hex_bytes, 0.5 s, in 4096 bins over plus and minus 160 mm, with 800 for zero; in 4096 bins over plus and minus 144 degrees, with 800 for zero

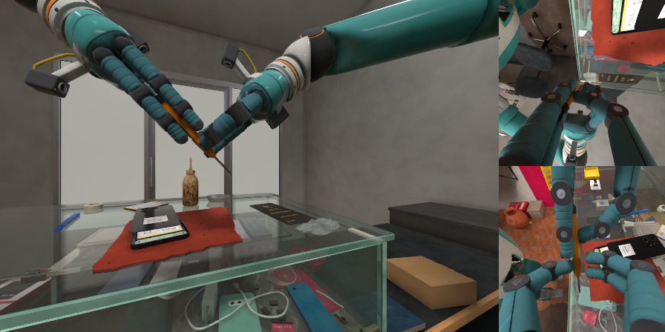R -62 -22 212, -70 67 -26, -35 1 94, 14, tips 0 -19 130, 12 11 130, -12 12 131. L -88 -52 211, 69 72 10, -27 13 96, 0, tips 0 -4 138, 12 -14 156, -12 -22 158. Base. Head -22 0. Camera 112, 0 0 100, 100 0 0

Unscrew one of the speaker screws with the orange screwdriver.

800800800800800800B5F8007AD7F98008797FF80086C7FF800800800800800800FFF8008008008008047F4800800800800800800800800
